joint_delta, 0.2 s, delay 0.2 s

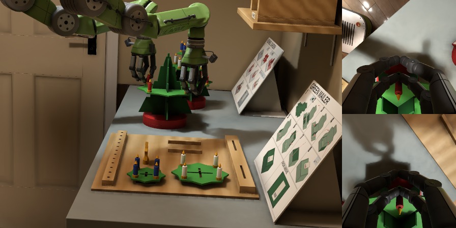R joints -13 32 24 40 140 118 -44, 630 -77 147, 1 -1 -100, -95 -30 -1, 0, tips 18 -7 146, 18 6 146, -18 7 147, -18 -6 147. L joints -6 6 44 55 132 131 -24, 556 152 147, 1 1 -100, 95 31 1, 0, tips 18 8 146, 18 -5 146, -18 -7 147, -18 7 147. Torso joints 822. Base. Camera -472 -1653 578, 52 81 -26, 85 -53 6

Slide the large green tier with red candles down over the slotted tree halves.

R498510461494534446530500t500503498i500497499m500495498r500505498 L499509456505540444537500t500498499i500504499m500506497r500494497 B500500500
